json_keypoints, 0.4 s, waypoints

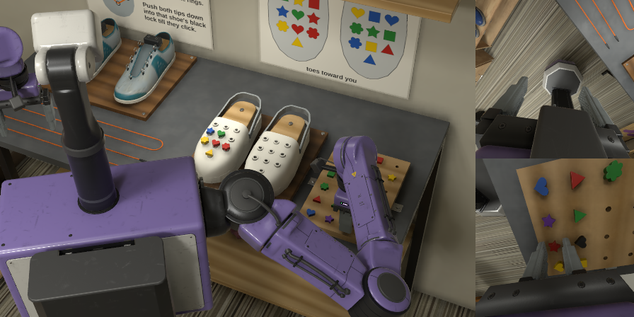R 235 -500 18, 0 0 -100, 82 -57 0, 29. L 439 176 246, 0 0 -100, 0 -100 0, 94. Base. Camera -782 -146 1263, 71 -8 -70, -15 -99 -4
{"right": {"points": [235.0, -499.9, 137.7, 214.7, -486.0, 17.7, 255.2, -513.7, 17.7]}, "left": {"points": [438.5, 175.6, 366.5, 438.6, 118.5, 246.5, 438.5, 232.5, 246.5]}, "base": [0.0, 0.0, 0.000]}

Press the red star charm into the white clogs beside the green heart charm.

{"right": {"points": [235.2, -499.9, 148.5, 226.8, -494.2, 28.5, 243.4, -505.5, 28.5]}, "left": {"points": [438.6, 176.5, 366.4, 438.7, 119.5, 246.4, 438.6, 233.5, 246.4]}, "base": [0.6, 0.1, 0.000]}
